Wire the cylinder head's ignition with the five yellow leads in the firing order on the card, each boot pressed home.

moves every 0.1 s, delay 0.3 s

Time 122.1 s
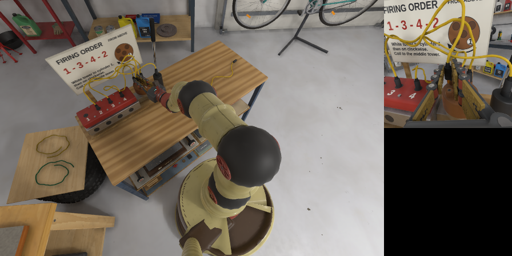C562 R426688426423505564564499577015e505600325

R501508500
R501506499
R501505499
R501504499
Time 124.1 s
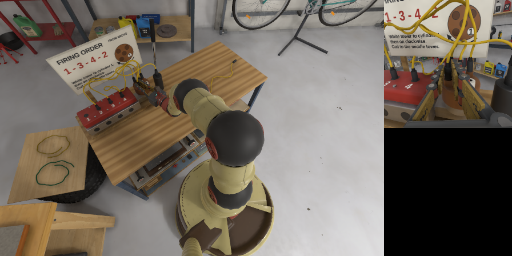C562 R425697428423501564564499577015e500607335

R502503497
R502500497
R502498497
R502497497
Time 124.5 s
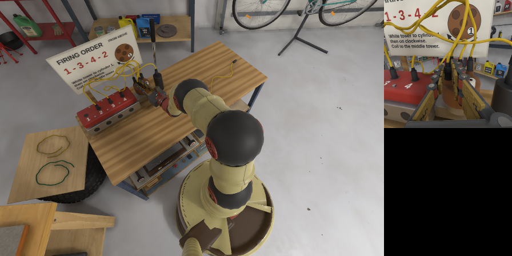C562 R425697427423503564564499577015e501606333

hold
hold
R502497497500500499511
hold
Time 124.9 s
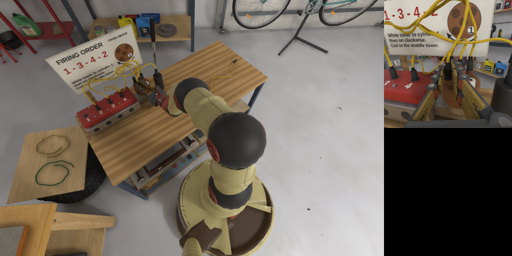C562 R426697427424504564564499577015e502605332

Re493494514
R502498497499500500500
R502498498
Re495500509
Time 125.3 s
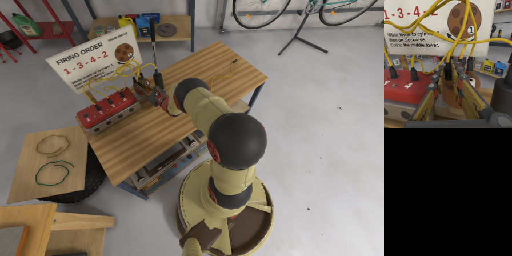C562 R426697426424504564564499576018e501604333

hold
hold
R504497497
R511495491
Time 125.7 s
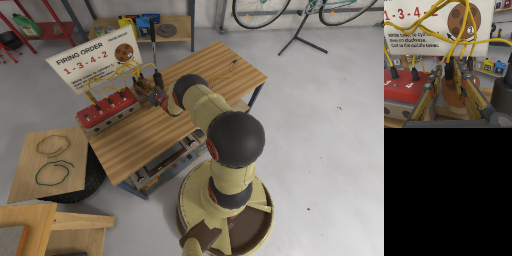C562 R426697427424505565565499576026e501603334

R517494488504498497500
R520493489510494491500
R520494492514491486500
R519494494517489484500
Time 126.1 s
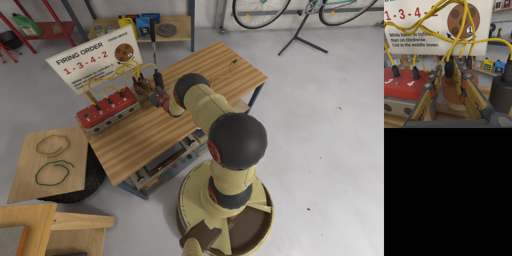C562 R429696423423505564564497577026e503600333

R519494496519488483500
R519495498521488484500
R518494499521488485500
R517495500521488485500
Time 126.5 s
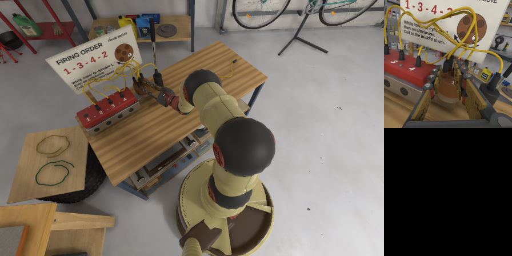C562 R438694421415510552545460580026e511597333

R517494501521488485500
R517495501521488485500
R516495502522488486500
R516496502522488487500
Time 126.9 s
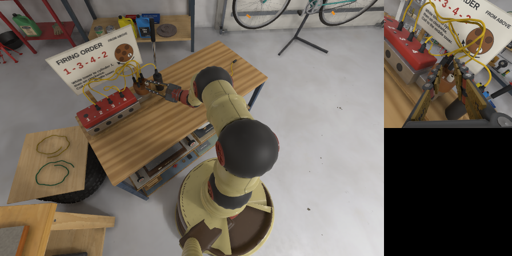C562 R445692421410514542522433571026e518596334

R515496503521488487500
R515496503521487486500
R515497503521487486500
R515499502521487487500
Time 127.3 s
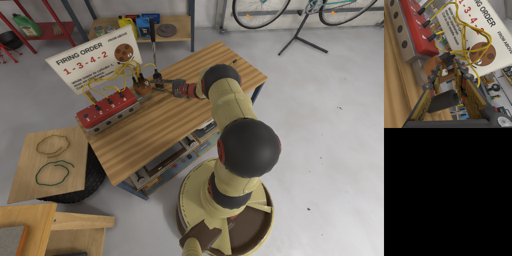C562 R452691422407522529492410543026e522595335

R514500502520486487500
R514499503520486487500
R514500504520486487500
R514501503520485487500
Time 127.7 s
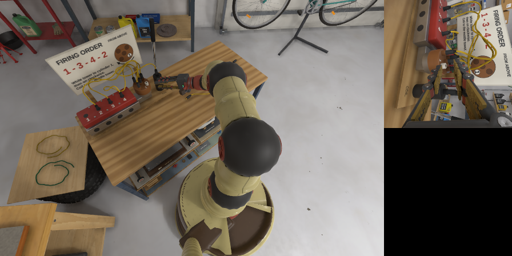C562 R458691423407532520471405514026e526594337

R513502502520484487500
R513503502519484487500
R513503503519484487500
R513503504518484487500
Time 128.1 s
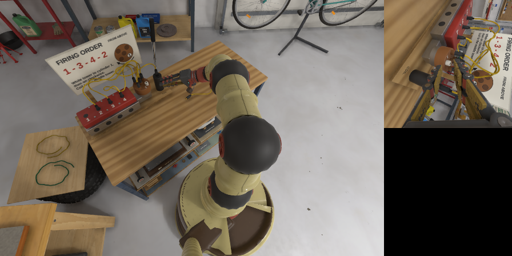C562 R464693425411544511454414477026e527594338

R513504503518483487500
R513505503518482487500
R512505503517482487500
R512505503516482487500
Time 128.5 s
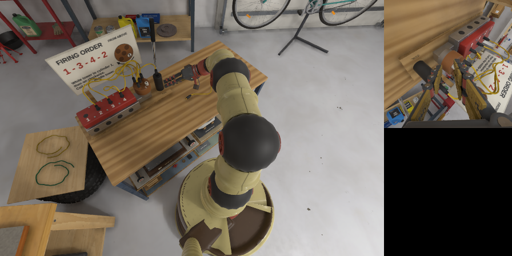C562 R471695427420561503450438440026e527593339

R512506502515481487500
R512506503515480487500
R512506503515480487500
R512506503514480486500
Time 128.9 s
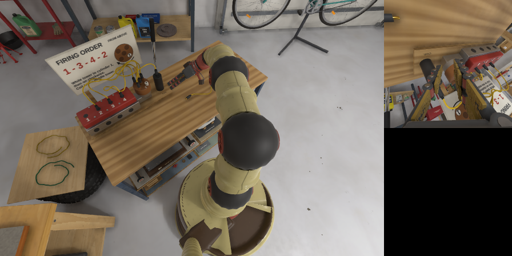C562 R476699429433574498462463415026e526593340

R512506503513479486500
R512506503512479487500
R512507503511478487500
R512507503511478486500
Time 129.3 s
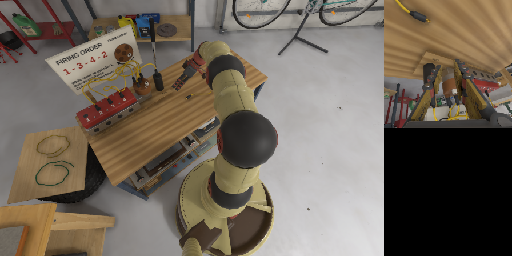C562 R481702431448585496483485403026e524592341

R512506503510478486500
R512506503509478486500
R512506503508477486500
R512506503507477486500
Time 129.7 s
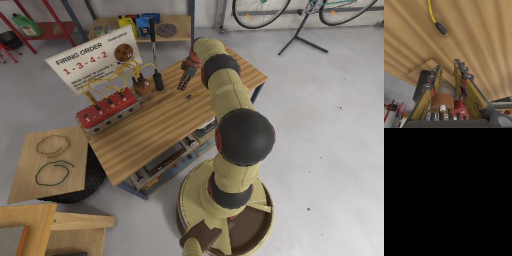C562 R487705433467594496515501401026e520593342

R512506503506478486500
R511505503505479487500
R509504502503483489500
R506502500502489493500
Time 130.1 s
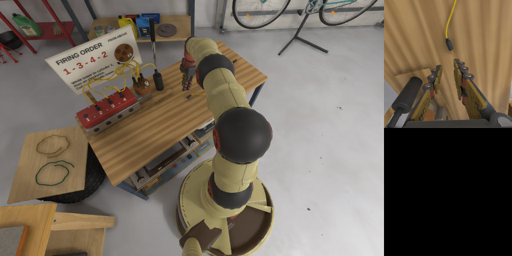C562 R493709435491600498552504415026e517593343

R503500499501494496500
R501498499
hold
hold
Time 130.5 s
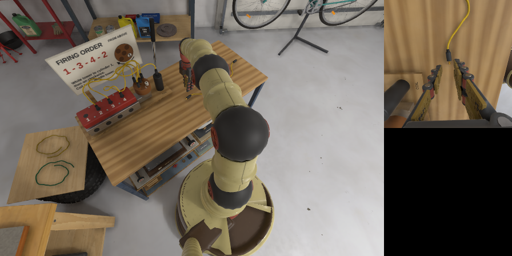C562 R495711436500600500564500424026e514594343

hold
hold
R499498497
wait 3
R501506500500499500500
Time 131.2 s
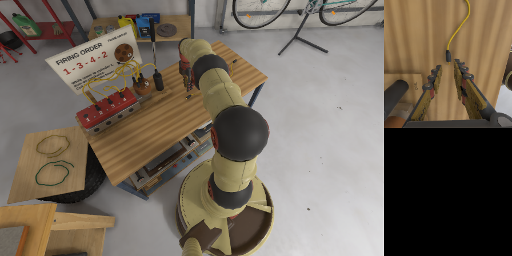C562 R495711436500600500565500424026e514594343

R503515501500498501500
R505527502499497501500
R507534504499497501500
R505535503499497501500
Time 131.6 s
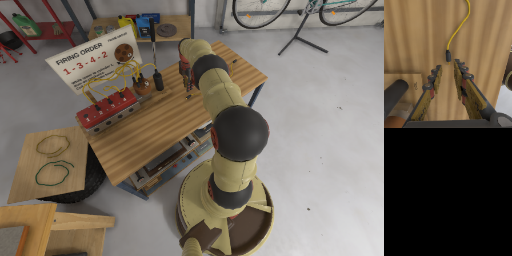C562 R495713436500600500565500424026e514596345

R503530500500497501500
R501521499
R500516498
R500510498
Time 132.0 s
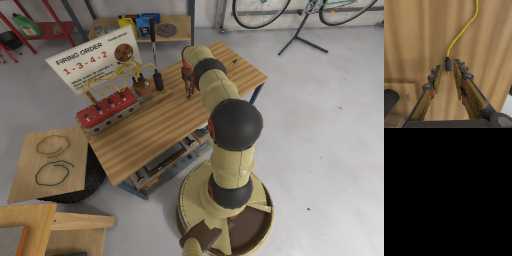C562 R498729437498600497569499428026e515605350

R500506498
R500502499
R500500499
hold
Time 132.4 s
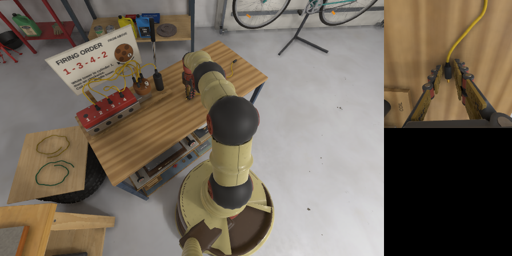C562 R498734438498600498569500428026e515608352

R500499498500500500473
hold
hold
hold
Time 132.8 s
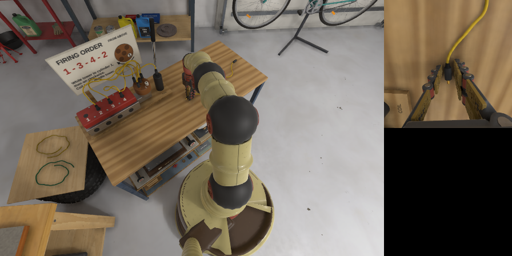C562 R498735438498600498569500428026e515608352

hold
hold
hold
hold
hold
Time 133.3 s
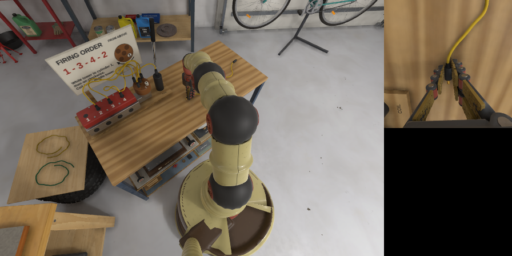C562 R498735438498600498569500428016e515609352

hold
R500498499
R500494499
R500490499
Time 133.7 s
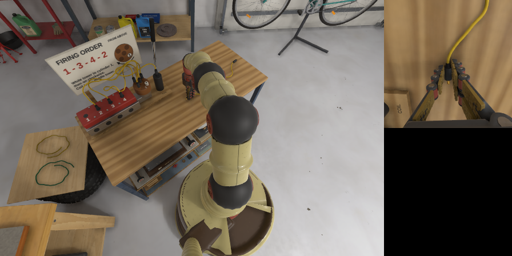C562 R498735438498600498569500428015e515608352

R500485499
R500484498
R500485499
R500488499e499500500
R500493499e499503501
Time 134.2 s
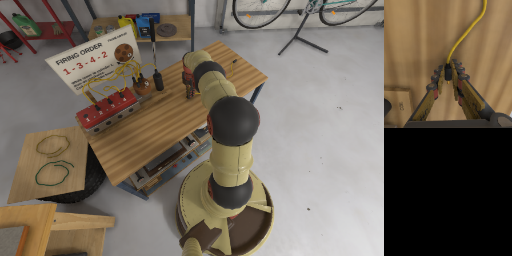C562 R498731437498600498569500428015e515605351

R500496498e499504502
Re499503503
hold
R499497498
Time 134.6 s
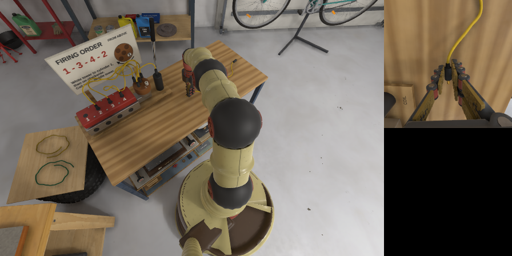C562 R498727438498600498569500428015e515604350

R495494493
R489490486
R480483474
R471477464
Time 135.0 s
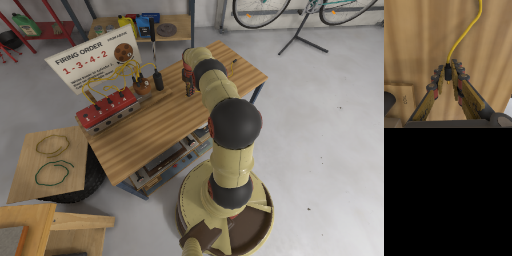C562 R497726436498600498569500428015e515603349

R464475458e486479473
R460477456499499500500e485484472
R458482457499495496500
R459486460500491491500
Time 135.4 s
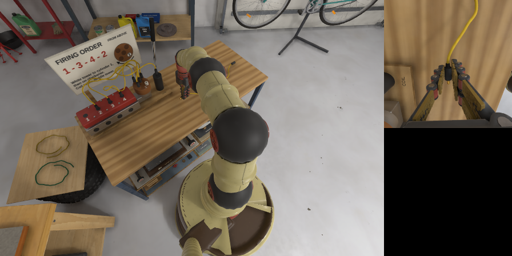C562 R483717421498600499569500428015e511593338

R461489462503487486500
R462490465506483482500
R464491466509481481500
R464492467510481482500
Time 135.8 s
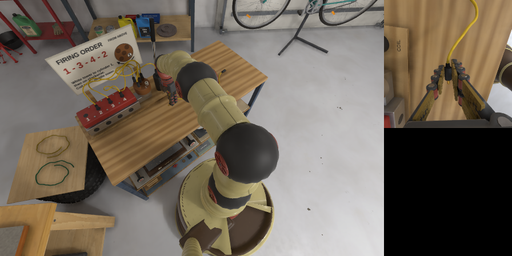C562 R466712405514599503579491439015e501587327

R465493469512481483500
R466494469513481484500
R466493470514480487500
R466492471515480489500
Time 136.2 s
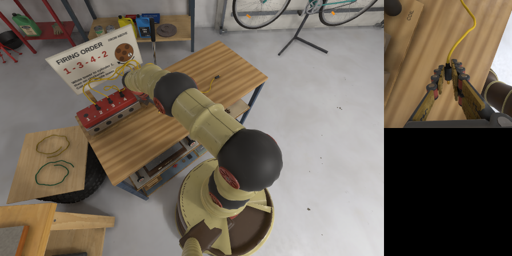C562 R453710394534591523588477459015e489586315

R468493471516480490500
R467493471517479492500
R466493470517478494500
R466493470516477496500
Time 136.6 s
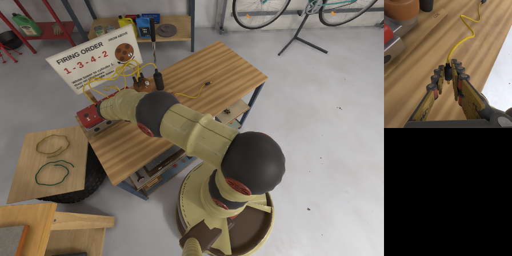C562 R436707380537573557593466482015e481588303

R465493470516477498500
R463492471516477500500
R460491472515476503500
R456490475514476506500
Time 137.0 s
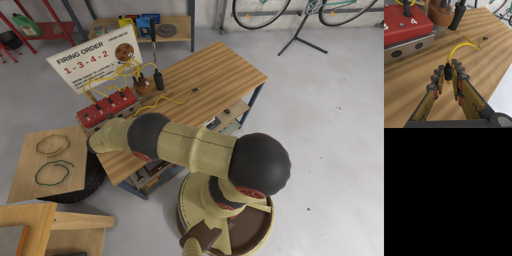C562 R420704368517554583593463505015e479592290

R452487481513477510500
R448484489512478513500
R445481501510479517500
R444479512509480520500
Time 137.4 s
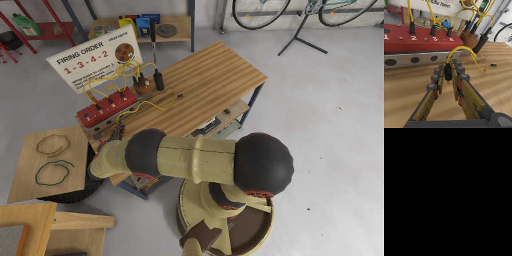C562 R402700359486537592591467527015e478594283

R447482522508482521500
R451486528506483520500
R457492532505486517500
R464498532503490513500
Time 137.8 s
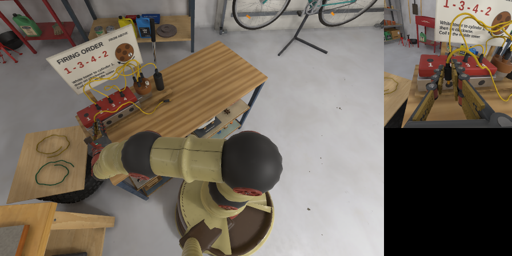C562 R377693362454516587586486549015e474600287

R473503530502494507500
R481503527
R489502520
R495501513
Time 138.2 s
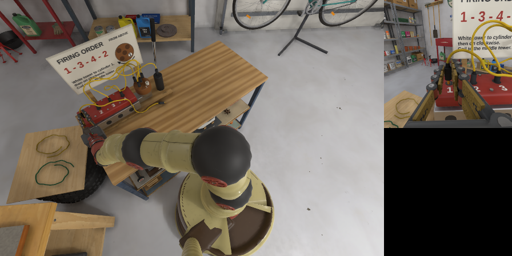C562 R360692374439501579579499561015e468613296

R501500508
R502498505
hold
hold
